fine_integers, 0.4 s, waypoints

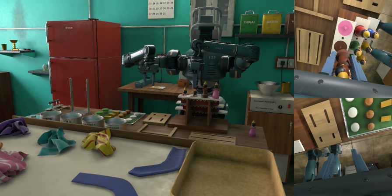R 344 -293 212, 0 0 -100, -1 -100 0, 42. L 468 15 246, -1 0 -100, -100 -3 1, 34. Base. Camera 1822 228 475, -92 -33 -22, -34 94 1
34407,-29293,21152,-31388,86,-45,4219,46844,1499,24607,22528,-21806,-107,3419,0,0,0

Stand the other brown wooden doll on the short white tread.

34307,-29227,21143,-31321,-56,-106,4219,47613,1139,22207,22387,-22050,-23,29,2,26,0
